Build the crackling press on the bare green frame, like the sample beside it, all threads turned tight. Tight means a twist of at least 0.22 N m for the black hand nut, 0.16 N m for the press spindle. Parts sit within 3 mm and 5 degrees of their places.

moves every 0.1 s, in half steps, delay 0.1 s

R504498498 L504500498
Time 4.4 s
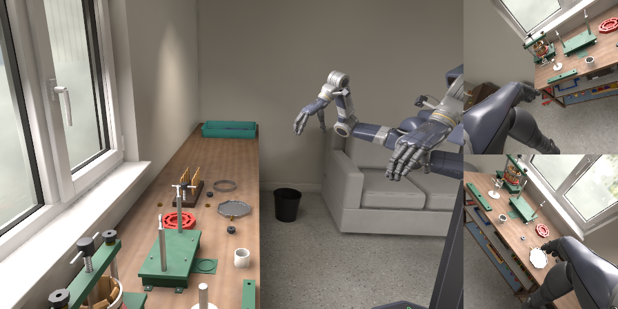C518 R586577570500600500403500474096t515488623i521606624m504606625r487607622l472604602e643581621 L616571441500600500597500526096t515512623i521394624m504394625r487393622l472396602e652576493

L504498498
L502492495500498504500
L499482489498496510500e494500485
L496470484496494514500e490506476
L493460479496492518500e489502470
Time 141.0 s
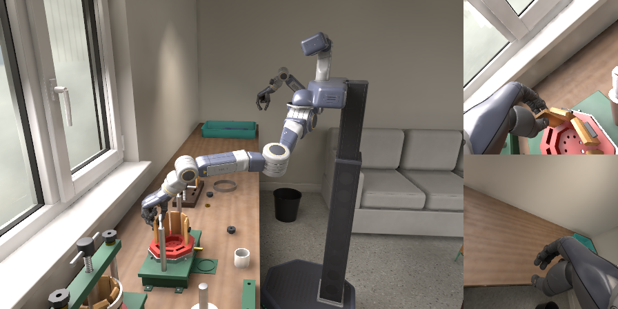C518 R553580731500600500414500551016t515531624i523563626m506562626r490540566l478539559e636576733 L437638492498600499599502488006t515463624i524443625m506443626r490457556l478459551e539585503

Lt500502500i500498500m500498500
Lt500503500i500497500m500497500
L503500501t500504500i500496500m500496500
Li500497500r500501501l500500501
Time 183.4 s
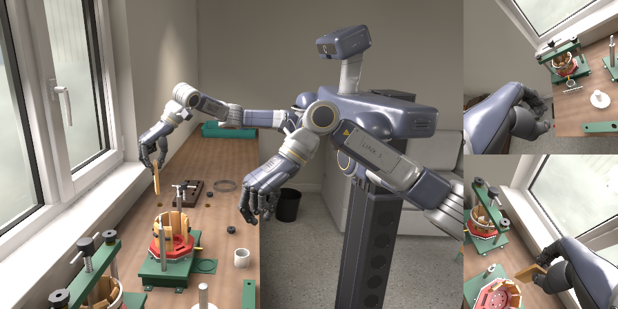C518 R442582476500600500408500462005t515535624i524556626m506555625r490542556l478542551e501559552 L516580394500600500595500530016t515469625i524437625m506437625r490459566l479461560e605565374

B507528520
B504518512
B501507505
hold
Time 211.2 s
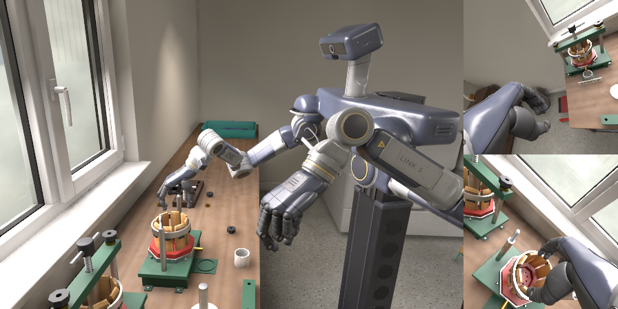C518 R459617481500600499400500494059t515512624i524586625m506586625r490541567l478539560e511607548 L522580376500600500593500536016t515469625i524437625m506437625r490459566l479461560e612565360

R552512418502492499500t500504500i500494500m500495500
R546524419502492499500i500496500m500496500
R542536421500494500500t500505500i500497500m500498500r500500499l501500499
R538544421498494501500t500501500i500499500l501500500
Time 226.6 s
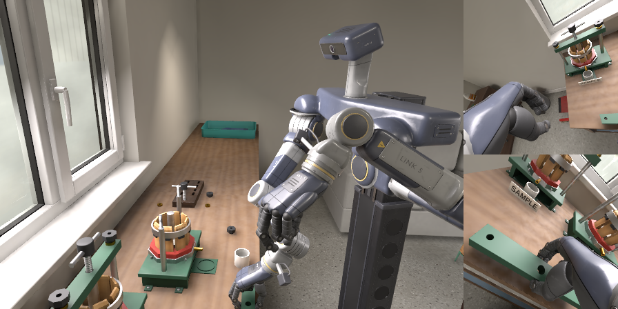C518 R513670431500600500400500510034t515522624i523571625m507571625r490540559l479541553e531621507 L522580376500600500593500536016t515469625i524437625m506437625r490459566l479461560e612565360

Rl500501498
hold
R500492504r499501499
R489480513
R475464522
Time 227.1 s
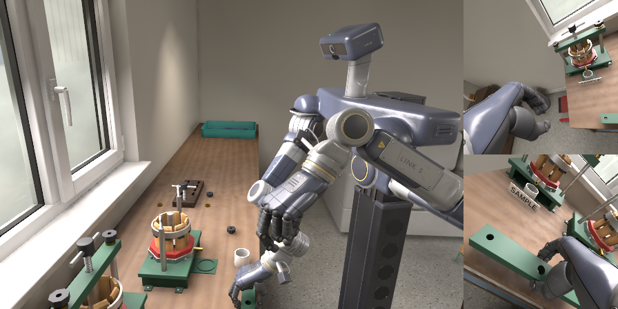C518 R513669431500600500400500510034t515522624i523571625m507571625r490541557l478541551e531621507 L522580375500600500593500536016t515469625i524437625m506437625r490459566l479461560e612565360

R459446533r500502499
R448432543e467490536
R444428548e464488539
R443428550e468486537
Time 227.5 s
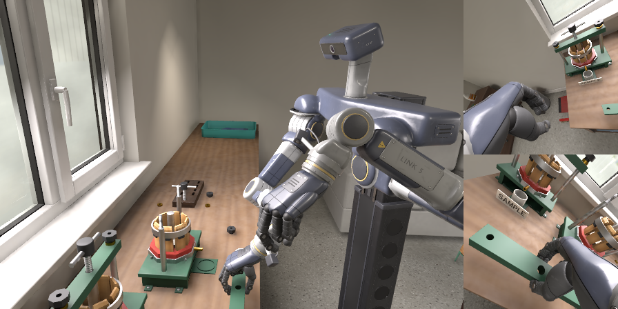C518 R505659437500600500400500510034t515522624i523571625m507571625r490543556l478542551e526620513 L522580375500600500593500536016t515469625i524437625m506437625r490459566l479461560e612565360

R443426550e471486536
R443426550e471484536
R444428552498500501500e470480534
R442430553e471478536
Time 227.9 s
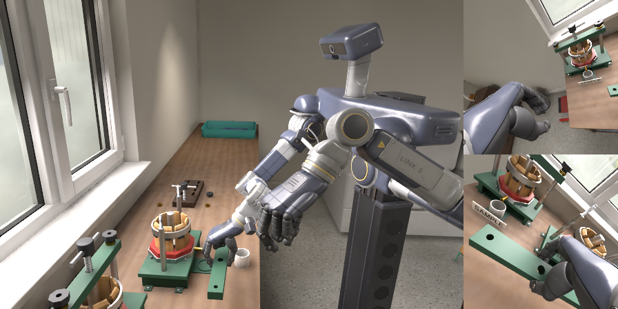C518 R492644448500600500400500510034t515522624i523571625m507571625r490543556l478542551e520617521 L522580376500600500593500536016t515469625i524437625m506437625r490459566l479461560e612565360

R443430555e472476533
R444432557e473476530
R444432557e473474530
R444432557e473470530
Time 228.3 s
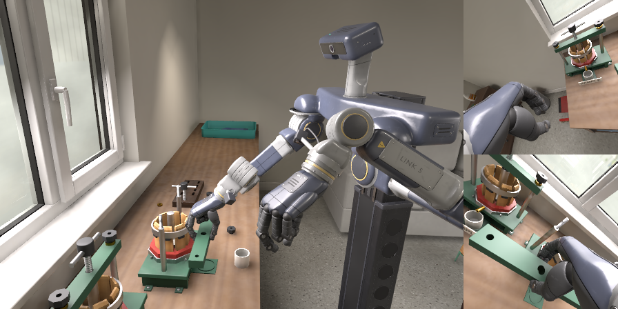C518 R477628462500600499400500510034t515522624i523571625m507571625r490543556l478542551e513611531 L522581376500600500593500536016t515469625i524437625m506437625r490459566l479461560e612566360

R444432557e474468532
R443434559e476468531
R444436561e478468532
R445438563e481468533
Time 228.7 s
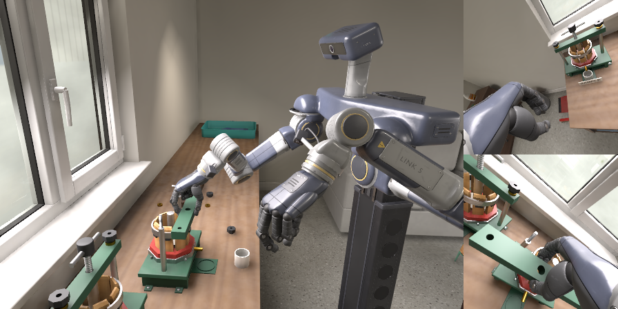C518 R466616473500600499400500509034t515522624i523571625m507571625r490543556l478542551e509606536 L522581376500600500593500536016t515469625i524437625m506437625r490459566l479461560e613566360

R449446561e484470533
R455458556
R466480543498500501500
R477500530
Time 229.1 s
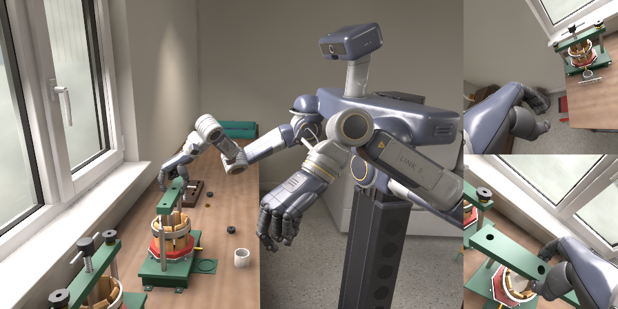C518 R454605486500600499400500509034t515522624i523571625m507571625r490543556l478542551e506599543 L522580376500600500593500536016t515469625i524437625m506437625r490459566l479461560e613566360

R491518516
R499526507
R503516501
hold
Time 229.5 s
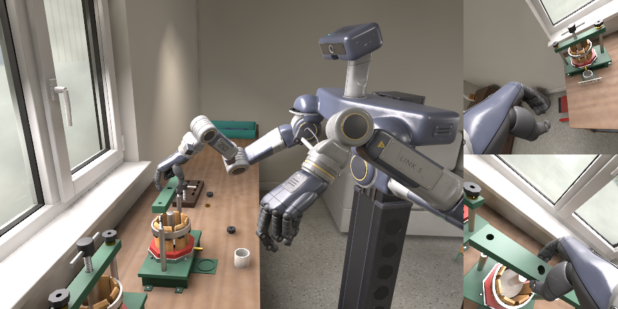C518 R450609490500600498400500509034t515522624i523571625m507571625r490543556l478542551e508602546 L522580376500600500593500536016t515469625i524437625m506437625r490459566l479461560e613566360

hold
R504494503
hold
R502496504
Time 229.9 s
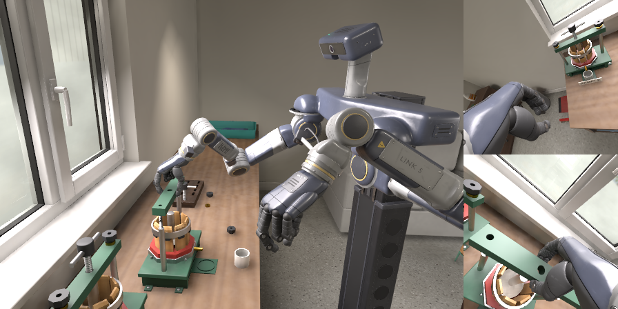C518 R451609490499600498400500509034t515522624i523571625m507571625r490543556l478542551e508603546 L522580376500600500593500536016t515469625i524437625m506437625r490459566l479461560e613566360

R500498504
R500500504
R501500502
R501502502
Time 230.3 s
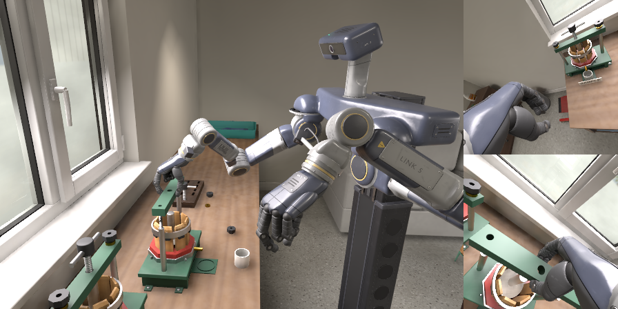C518 R450610490499600498400500509034t515522624i523571625m507571625r490543556l478542551e508603546 L522580376500600500593500536016t515469625i524437625m506437625r490459566l479461560e613566360

R504504503
R504506503
R502506504t504533489
hold
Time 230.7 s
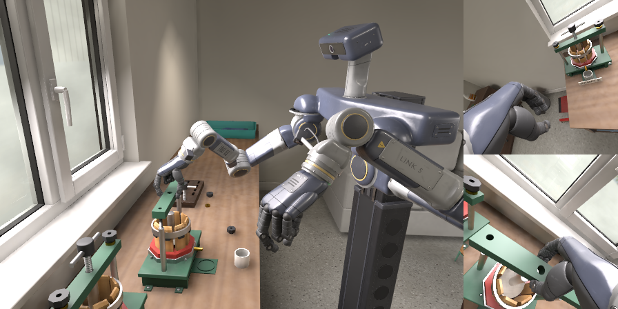C518 R450612490499600498400500509034t515522624i523571625m507571625r490543556l478542551e509604547 L522580376500600500593500536016t515469625i524437625m506437625r490459566l479461560e613566360

hold
R503494501
hold
hold
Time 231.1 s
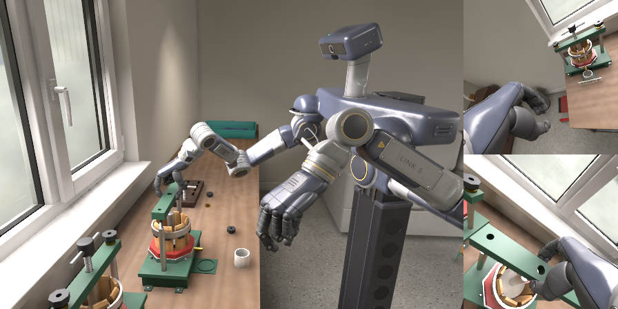C518 R450613491499600498400500509034t515522624i523571625m507571625r490543556l478542551e509605547 L522580376500600500593500536016t515469625i524437625m506437625r490459566l479461560e613566360

hold
R504494503
hold
R504494503
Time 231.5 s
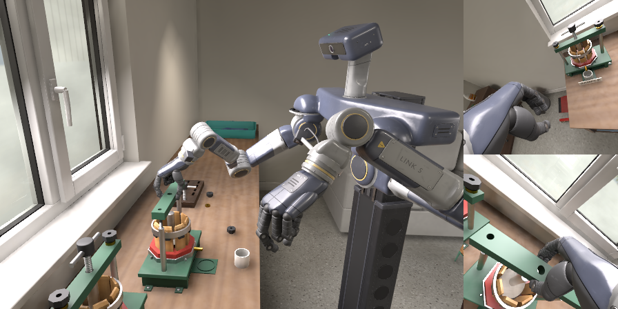C518 R450613490499600498400500509034t515522624i523571625m507571625r490543556l478542551e509605547 L522580376500600500593500536016t515469625i524437625m506437625r490459566l479461560e613566360

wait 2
R503508501
R503522501
R502530504
R502528504e511512508
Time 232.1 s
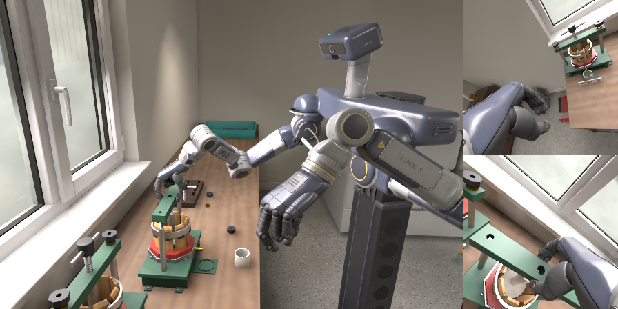C518 R450616490499600498400500509034t515522624i523571625m507571625r490543556l478542551e510606547 L522580376500600500593500536016t515469625i524437625m506437625r490459566l479461560e613566360

R504522503e508508507
R504516503t502525493i499487497m499488496e504506503
R502508504t501509498i500496499m500496499
Rt500499500i500501500m500501500
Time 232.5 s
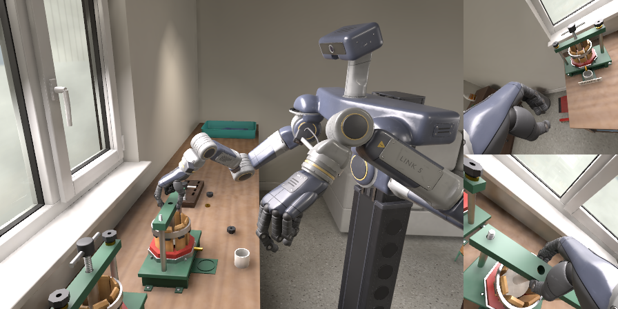C518 R450622490499600498400499509034t515522624i524571625m507571625r490543556l478542551e513609548 L522581376500600500593500536016t515469625i524437625m506437625r490459566l479461560e613566360

Rt500498500i500502500m500502500
R503498501t500497500i499503500m500503500
Rt500497500i500504500m500504500
Rt500493500i500507500m500507500r500498503l500500503
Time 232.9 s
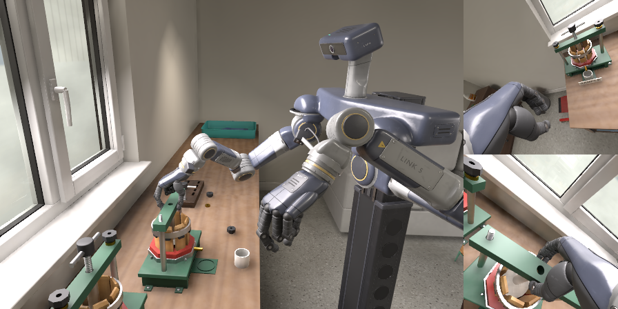C518 R450622490499600498400499509040t515519625i524574625m507574626r490543556l478542551e513609548 L522580376500600500593500536016t515469625i524437625m506437625r490459566l479461560e612566360

Rt500495500i500504500m500504500l500499503
Rt500497500i500502500r500498507l501498506
Rr500500504
R502496504t500501500r500500503l500500503
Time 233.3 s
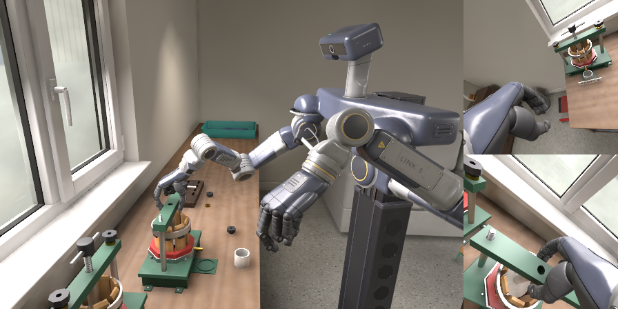C518 R450622490499600498400499509051t515514625i523579626m507579626r490541561l479540556e513609548 L522580376500600500593500536016t515469625i524437625m506437625r490459566l479461560e612566360

R502478504t500501500r500500502l500500502
R501458502r500500502
R503456501r500500502
R504462503l500500501
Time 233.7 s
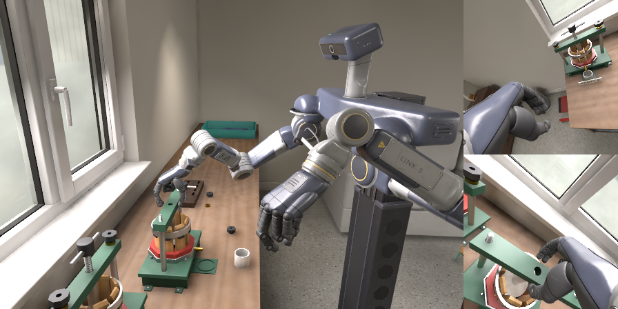C518 R450618490499600498400499509050t515514625i524579626m507579626r490541564l478540558e511607548 L522580376500600500593500536016t515469625i524437625m506437625r490459566l479461560e612566360

R501478502r500499501
R501492502r500499501
hold
hold
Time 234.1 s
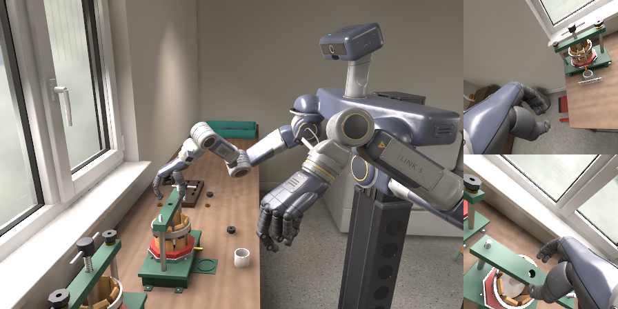C518 R450613490499600498400500509050t515514625i524579626m507579626r490540566l478540559e509605547 L522580376500600500593500536016t515469625i524437625m506437625r490459566l479461560e612566360

hold
Rt499497501i499504501m499495498
Rt500489501i497513501m498479487
Rt500481500i495521500m499467468
Rt500479498i494520498m500473459
Rt500484497i495512497m501486468
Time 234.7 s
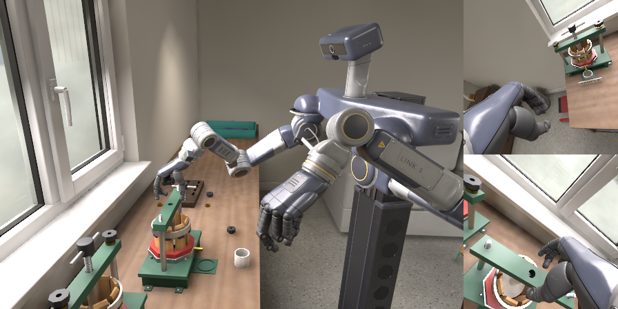C518 R450613490499600498400499509060t515499626i520598626m505550602r490540566l478540559e509605547 L522580376500600500593500536016t515469625i524437625m506437625r490459566l479461560e612566360

Rm501497481
hold
Rm500500496
hold
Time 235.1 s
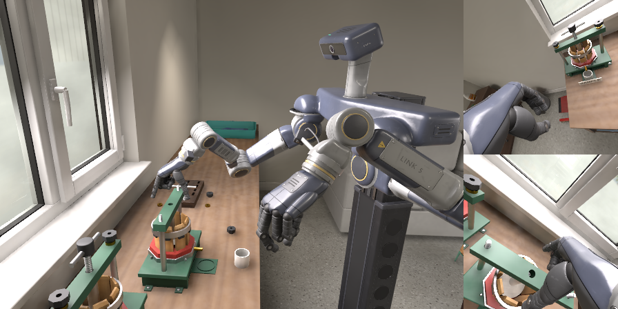C518 R450613490499600498400499509072t515488623i516605624m506544576r490540566l478540559e509605547 L522580376500600500593500536016t515469625i524437625m506437625r490459566l479461560e612566360

Rm500500499
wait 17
R506494524t500511502i499495502
R510488549500502500500t500516501i499489502
R514488574500504500500t500516498i500489501
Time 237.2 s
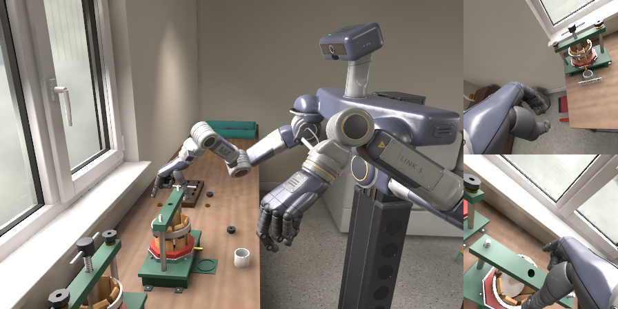C518 R451612492499600498400499509069t515490623i516604624m506544574r490540566l478540559e510605548 L522581375500600500593500536016t515469625i524437625m506437625r490459566l479461560e612566360

R518492586500506500500t500511492i500488496e523512549
R514496556500506500500t501512485i500490492e516506535
R506500520t501510486i501487483
Rt501511490i501489486
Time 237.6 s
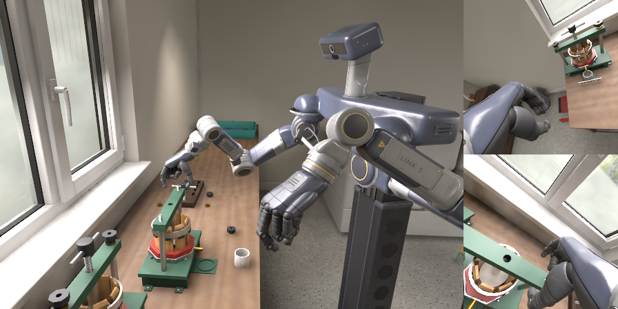C518 R454611507499600498401499513037t516512613i515585620m506544574r490540566l478540559e514607557 L522580376500600500593500536016t515469625i524437625m506437625r490459566l479461560e613566360

Ri501491491
Rt500509497i499499502m500500499
Rt500502499i500497499m500500501
Rt500502499i501494497m500500499r500500499l501500499e496490509
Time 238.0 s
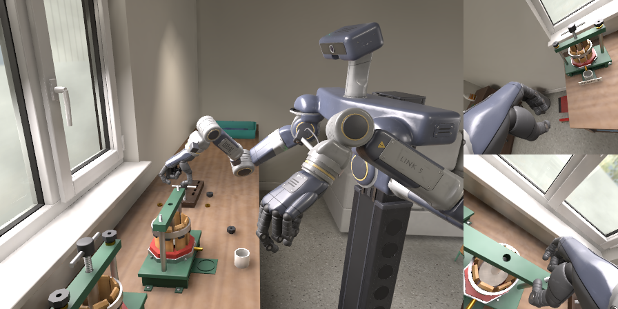C518 R454611507499600498401499513022t516523606i516575610m506544574r490540566l478540559e514607557 L522580375500600500593500536016t515469625i524437625m506437625r490459566l479461560e612566360

Rt501507498i503488493m500500497r500500497l501500498e491474525
R501498502t500498500i500498499m500500499r500500501l500499500e487462536
Rt500497501i499504502m500500501e488454538
Rr500500502e490452537
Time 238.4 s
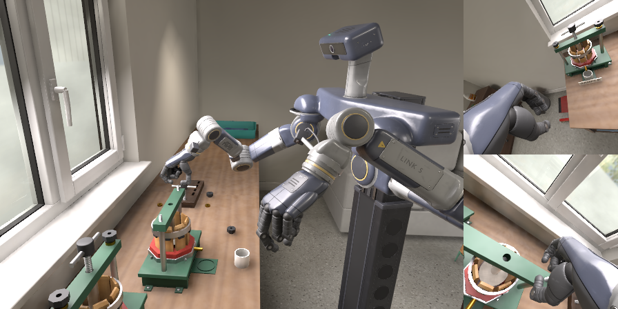C518 R454611507499600499401499513016t517525605i517568606m506544572r490540565l479539559e512600564 L522580376500600500593500536016t515469625i524437625m506437625r490459566l479461560e612565360

Rt500498501e493464526
hold
hold
R510502545500510500500
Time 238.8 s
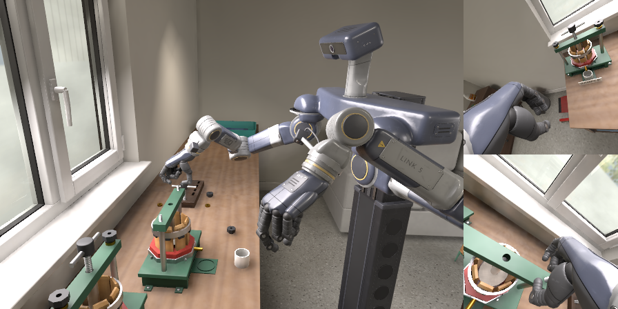C518 R454611507499600499401499514021t517522606i517572608m506544574r490540566l478539559e511595567 L522580376500600500593500536016t515469625i524437625m506437625r490459566l479461560e613565360

R517506588500522500500
R521510604500526500500e544518554
R523516603500526500500
R522522602500526500500
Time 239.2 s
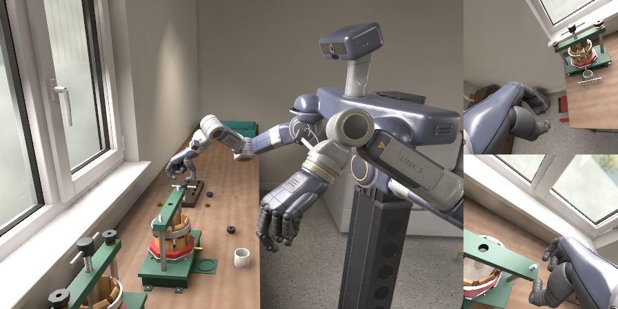C518 R457612522499600499404499526022t517521606i517572608m506544574r490540566l478539559e518599575 L522580376500600500593500536016t515469625i524437625m506437625r490459566l479461560e613566360

R520526598502526499500
R520530594502526499500e556522534
R520532594502526499500e558522533
R520536594500526500500e560526525
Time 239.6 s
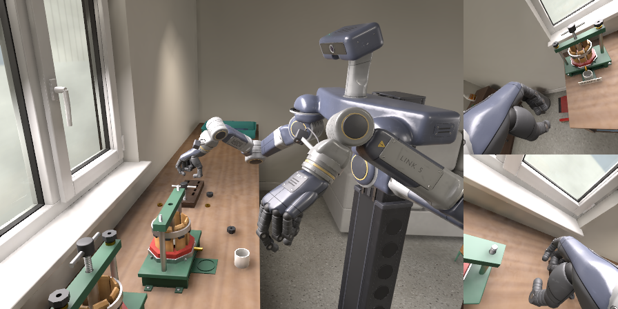C518 R461618543499600499411499545022t517521606i517572608m506544574r490540566l478539559e531605584 L522580376500600500593500536016t515469625i524437625m506437625r490459566l479461560e612565360

R520540594500526500500e561528517
R521544591502526499500e558526512
R519548587502526499500e556524507
R518552586500526500500e556524502
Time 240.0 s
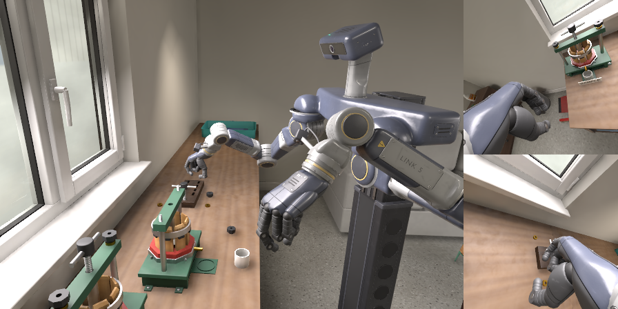C518 R466627564499600499422500562022t517521606i517572608m506544574r490540566l478539559e545611588 L522580376500600500593500536016t515469625i524437625m506437625r490459566l479461560e612566360

R519556583500526500500e551524498
R518560581500526500500e546524494
R517562579502526499500e540522490
R517566575502526499500e534520487
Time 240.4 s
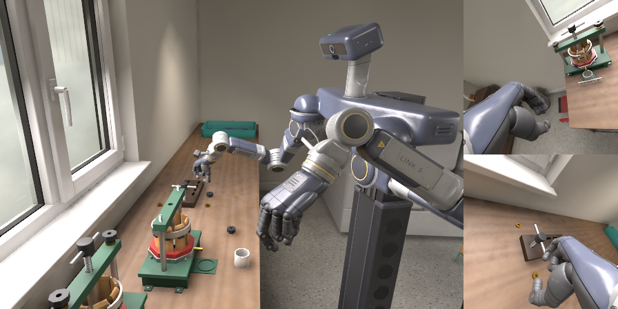C518 R470642585499600499438500578022t517521606i517572608m506544574r490540566l478539559e559617587 L522580376500600500593500536016t515469625i524437625m506437625r490459566l479461560e612565360

R517570570500526500500e527518486
R515576562500526500500e521518484
R512578553501524502500e513518482
R510574536501518502500e509516482
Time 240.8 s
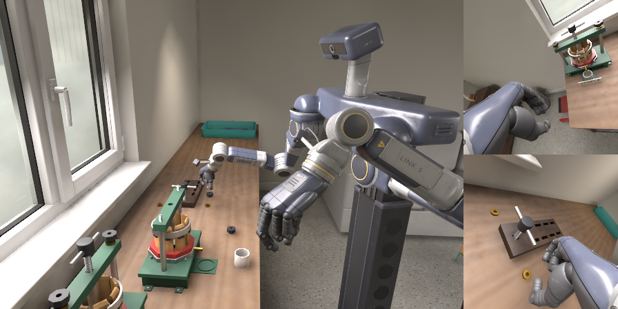C518 R474658600500600499455501589022t517521606i517572608m506544574r490540566l478539559e564622584 L522580376500600500593500536016t515469625i524437625m506437625r490459566l479461560e612565360

R507568521502512499500
R505552509
R503538501
R503520501
